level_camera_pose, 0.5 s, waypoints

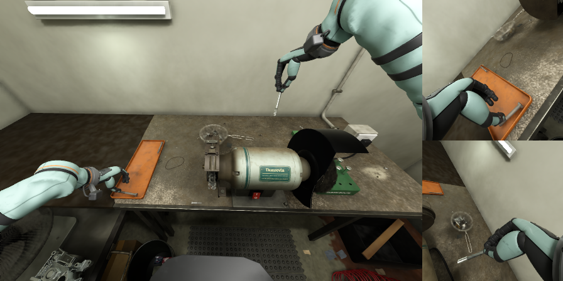R 201 167 400, 0 100 0, -33 0 94, 0, tips 13 34 103, 18 41 104, 3 50 106. L -328 475 266, 6 100 -4, -20 -3 -98, 25, tips 12 -21 105, 18 -58 105, 3 -58 105. Base. Head 2 40. Camera 549, 0 68 73, 100 0 0
R550542350500600500467500594000t500500500i500500500m500500500 L418619317506600496480497402025t500500500i500500500m500500500 B500500500 E500500

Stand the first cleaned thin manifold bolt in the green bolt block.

R583542351500600500463500593000t501509497i500496498m501493498 L418620317506600496481497402025t500499500m500501500
